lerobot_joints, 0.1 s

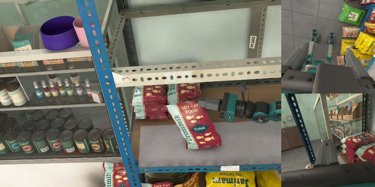R joints 90 129 -109 113 -95 -21 -2, 342 -617 251, 96 -26 6, -26 -97 0, 2. L joints 121 7 -92 79 -60 97 -106, 408 -33 330, 0 0 -100, 0 -100 0, 94. Torso joints 23. Camera 392 251 1105, 14 -73 -67, -99 -7 -14
{"right_j1.pos": 89.5, "right_j2.pos": 128.7, "right_j3.pos": -108.6, "right_j4.pos": 113.3, "right_j5.pos": -95.3, "right_j6.pos": -20.8, "right_j7.pos": -2.0, "right_grip.pos": 2, "left_j1.pos": 121.2, "left_j2.pos": 6.7, "left_j3.pos": -92.2, "left_j4.pos": 79.2, "left_j5.pos": -59.7, "left_j6.pos": 97.0, "left_j7.pos": -106.2, "left_grip.pos": 100, "t1.pos": 22.8}

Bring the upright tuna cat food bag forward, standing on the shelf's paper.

{"right_j1.pos": 87.8, "right_j2.pos": 130.9, "right_j3.pos": -111.0, "right_j4.pos": 114.2, "right_j5.pos": -99.4, "right_j6.pos": -25.7, "right_j7.pos": 1.0, "right_grip.pos": 0, "left_j1.pos": 121.1, "left_j2.pos": 6.8, "left_j3.pos": -92.2, "left_j4.pos": 79.3, "left_j5.pos": -59.8, "left_j6.pos": 97.0, "left_j7.pos": -106.2, "left_grip.pos": 100, "t1.pos": 22.8}
